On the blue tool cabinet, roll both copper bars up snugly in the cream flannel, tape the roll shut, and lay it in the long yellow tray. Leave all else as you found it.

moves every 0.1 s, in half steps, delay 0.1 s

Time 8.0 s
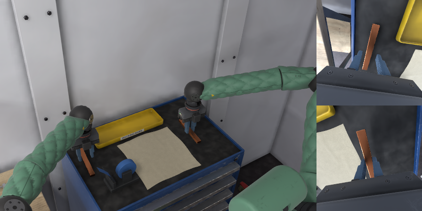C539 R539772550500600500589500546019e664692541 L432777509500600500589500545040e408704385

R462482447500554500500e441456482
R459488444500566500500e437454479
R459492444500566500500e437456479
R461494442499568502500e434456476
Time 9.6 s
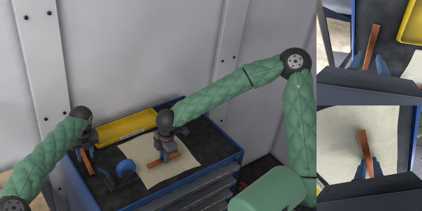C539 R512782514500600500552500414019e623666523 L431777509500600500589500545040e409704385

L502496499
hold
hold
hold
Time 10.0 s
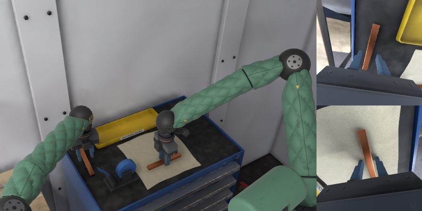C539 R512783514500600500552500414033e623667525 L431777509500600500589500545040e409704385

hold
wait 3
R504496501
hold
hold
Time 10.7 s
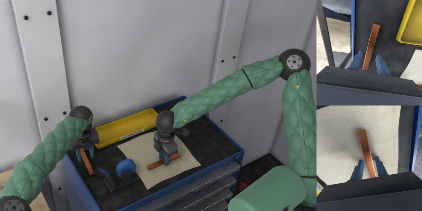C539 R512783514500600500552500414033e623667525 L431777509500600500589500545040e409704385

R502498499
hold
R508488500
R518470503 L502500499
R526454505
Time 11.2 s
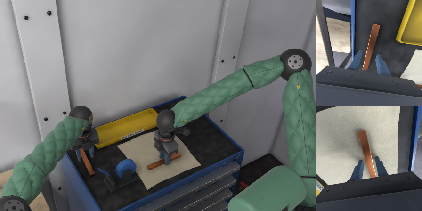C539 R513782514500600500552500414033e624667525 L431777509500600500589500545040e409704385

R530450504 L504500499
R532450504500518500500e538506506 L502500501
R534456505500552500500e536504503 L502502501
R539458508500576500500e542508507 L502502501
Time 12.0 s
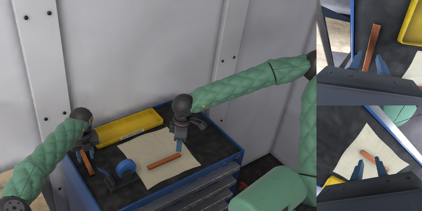C539 R527764518499600500482500402033e646667525 L431779509500600500589500545040e408705386

R551474509500584500500e550526515 L502502499
R551476509498584499500e548528515 L502502501
R551474509498584499500e548530515 L502500501
R551476509500586500500e548534515 L502500501
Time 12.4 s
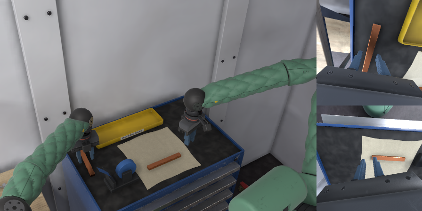C539 R538759520499600500428499431021e659671526 L431780509500600500589500545040e408705386

R551476509501584498500e546526508 L502500499
R551476509501582498500e546528508 L502500499
R551476509500584500500e547530508 L502500499
R551478511500584500500e546530506 L502502499
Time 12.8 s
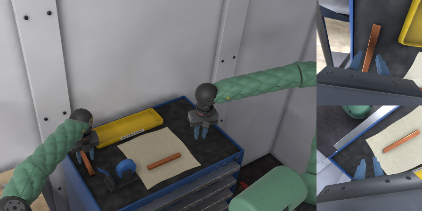C539 R548754522499600500401499486021e672677527 L431781510500600500589500545040e408706386

R553476512498586499500e545536510 L502502501
R553476510498586499500e545528501 L502506501
R551476509500586500500e543530503 L502512501e493518519
R549474509500584500500e538522496 L501512498499500502460e492524516
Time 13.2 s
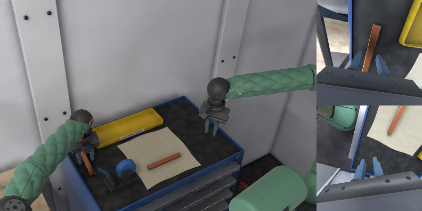C539 R559750525499600500412499547021e684683526 L431782510500600500589500545040e408706386

R549476509498586499500e538524496
R538482506501566498500e526526505 L501498498500500500500
R518490501501532498500 L502496499
hold
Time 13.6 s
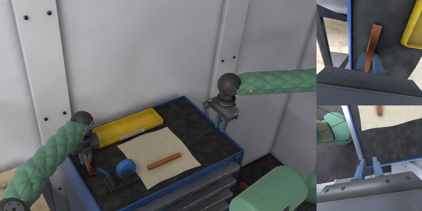C539 R568746526499600500448499585021e694689525 L431784510500600500589500545020e407709387

hold
R501498498
hold
hold
hold
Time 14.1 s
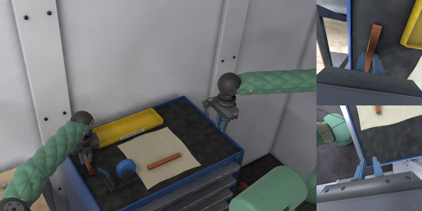C539 R568746527500600500448500586021e694689525 L431784510500600500589500545020e407709387

hold
L501496496
R499498498
hold
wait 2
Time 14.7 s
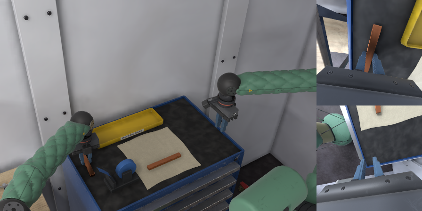C539 R567746527500600500448500586021e694689525 L431784510500600500589500545020e407709387

L502476499
L502454499
R503496497 L504420499
L511398499e516466508
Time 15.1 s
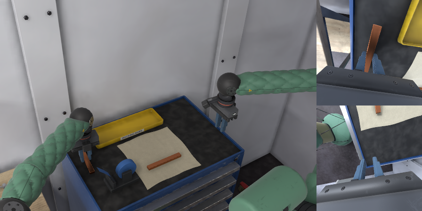C539 R567746527500600500448500586021e694689525 L431778510500600500589500545020e407707386

L537396499e523458514
L566420501500496500500e526458526
L592450505500474500500e530458537
L606476507500450500500e533456542
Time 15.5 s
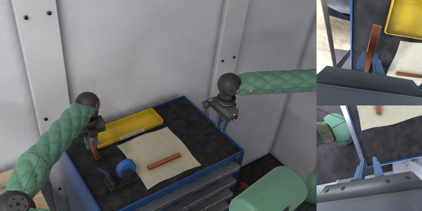C539 R567746526500600500448500586021e694689525 L441760510500600500587500549020e411699386

L611492504500440500500e538454545
L609496502500438500500e542454546
L613494503500436500500e547450550
L611496504500438500500e550450552
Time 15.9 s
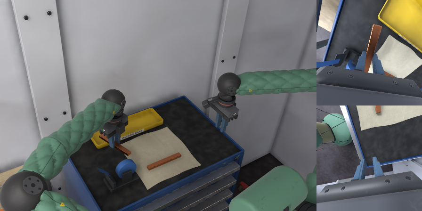C539 R567746527500600500448500586021e694689525 L464759512499600500558501581020e419688393

L613496503501436498500e557446552
L611496502501436498500e561446551
L609496504500438500500e567448553
L609498504500436500500e575446555
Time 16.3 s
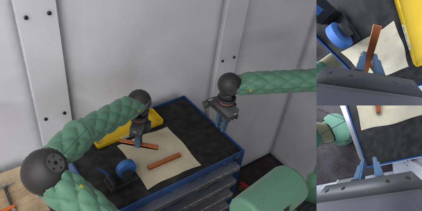C539 R568746527500600500448500586021e694689525 L488759513500600500515500599020e431676401

L603514502500438500500e575452555
L593534501502438501500e574458557
L564564500502438499500e561476557
L533584498501442498500e547490556
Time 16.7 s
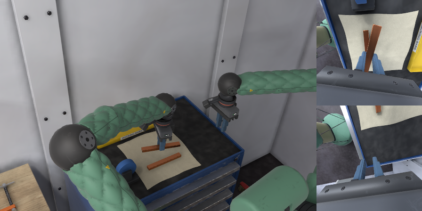C539 R568746527500600500448500586021e694689525 L509765514499600500468500595020e448664411

L509572496501464498500
L501552496
L499526498
L499514498500500500514
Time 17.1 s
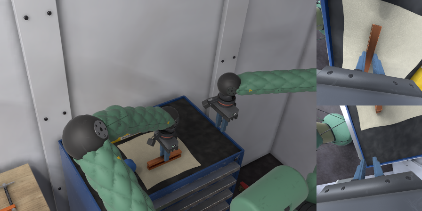C539 R567746527500600500448500586021e693689525 L512779514500600500448500586020e455662418

L499504496
hold
hold
L499498498
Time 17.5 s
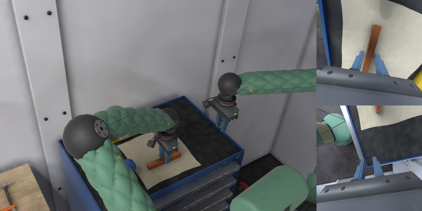C539 R568746527500600500448500586021e694689525 L512780514500600500448500585034e455663420

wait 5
L499498498
hold
L497498495
L499498496
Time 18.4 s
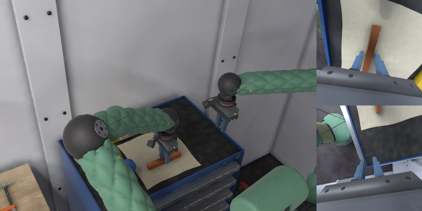C539 R568746527500600500448500586021e694689525 L512781514500600500448500585034e455663420

hold
hold
R490506491 L499482496
R476516481 L496468491
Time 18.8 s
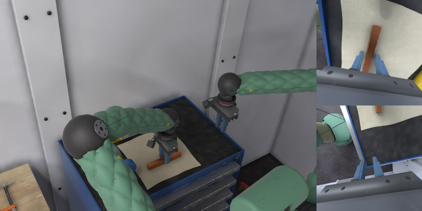C539 R567746527500600500448500586021e694689525 L512781514500600500448500585034e455663420

R455534467 L491460473
R439548457 L485464453500500500488
R430554451 L481476437
R430556451e407476523 L481490429
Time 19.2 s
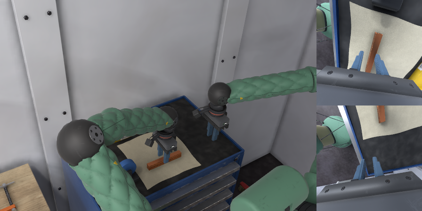C539 R557755520500600500448500586021e684685528 L510773507500600500448500586034e453661412

R430560451e404478520 L482496427
R434562454 L479500428
R449572464 L481516437
R465580476 L487532447
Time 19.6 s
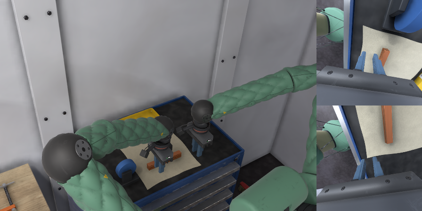C539 R543769510500600500448500586021e664680532 L506774492500600500448500586022e448659398

R483570487 L494542467
R497552495 L497542487
R502536499 L501536496
R502526499 L503526497
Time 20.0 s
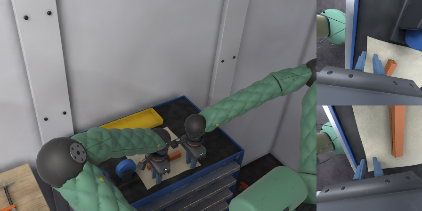C539 R539783508500600500448500586021e654683536 L504783487500600500448500586022e445661396

R501512496 L503512497
hold
R501506498500500500497
hold
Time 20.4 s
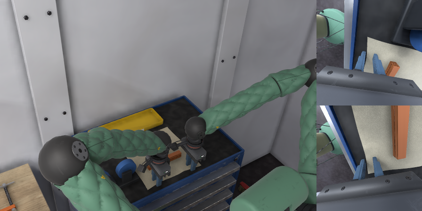C539 R539785508499600501448499586022e653683537 L504785487499600500448499585022e445661398

R501506498498500499496
hold
R503506497499500498503
hold
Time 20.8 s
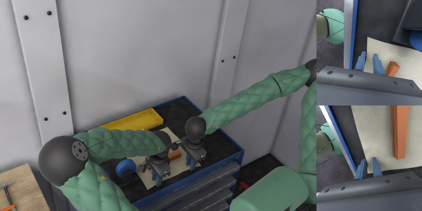C539 R539785508499600501448499586018e653684537 L504785487499600500448500585022e445661398

hold
R502506499498500499500
Re493504504
R499506502 L498506501
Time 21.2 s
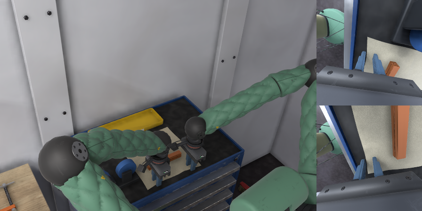C539 R539784508499600501448499586021e653684537 L504785487500600500448500585022e445661398

R496506509 L494506509
R493506513500500500490 L493506513500500500479
R496506509500500500490
R499506502499500498490
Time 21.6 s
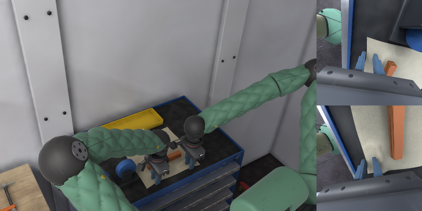C539 R538784510499600501448499586011e652683537 L503785489499600501448499586013e445662399

R502506499499500498495 L501506496498500499500
R502508499500500500495
hold
hold
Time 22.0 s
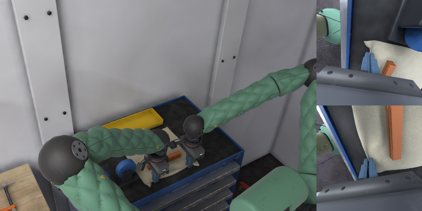C539 R538784510499600501448499586003e652683537 L503785489500600500448500585002e445662399

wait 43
R502498501 L499498498
R499484504 L498484501
R497478503 L497476505
R500482500
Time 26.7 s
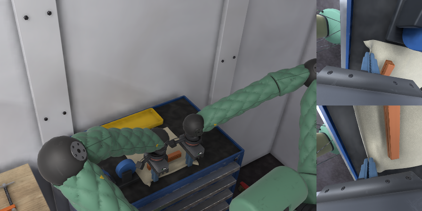C539 R538783511500600500448500586002e653683537 L502783490500600500448500585002e445662398

hold
hold
L501498498
hold
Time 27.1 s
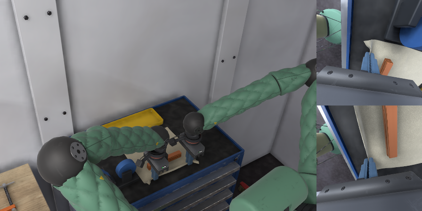C539 R538782511500600500448500586002e653683537 L502782490500600500448500586002e445662398

hold
R499500498 L501498498
hold
hold
hold
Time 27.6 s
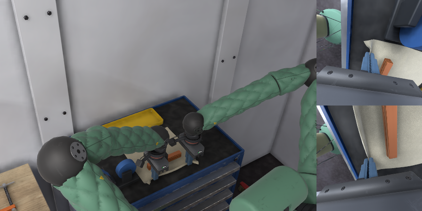C539 R537782511500600500448500586002e653683537 L502782490500600500448500585002e445662398

R493486513 L493488513
R485472527 L482478528
R478470538 L476474537
R472476542 L475476541
